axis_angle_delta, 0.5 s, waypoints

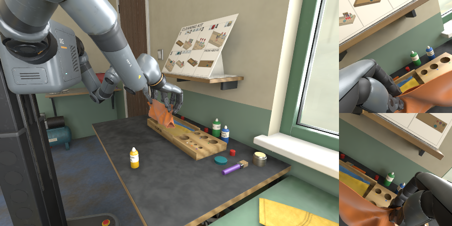R 515 -96 217, 6 21 -98, 93 35 14, 0, tips 14 41 123, 24 50 125, 6 51 126, -13 48 121. L 456 69 215, 19 -11 -98, -93 -35 -14, 0, tips 16 -38 124, 24 -52 125, 6 -52 125, -13 -47 121. Camera 375 -813 417, 18 94 -29, 98 -19 -1

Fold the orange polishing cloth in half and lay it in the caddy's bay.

right position: 0.8 5.1 -1.3; rotation: -0.28 -0.96 -0.09 5.8; thumb: 0.9 4.0 -2.4; index: -0.2 -2.6 -1.4; middle: 0.0 -1.6 -0.9; ring: 0.0 0.0 0.0
left position: 0.7 5.5 -1.1; rotation: 0.84 -0.53 0.14 5.4; thumb: 0.7 -4.2 -2.3; index: -0.2 2.7 -1.4; middle: 0.0 1.4 -0.8; ring: -0.1 0.0 0.0
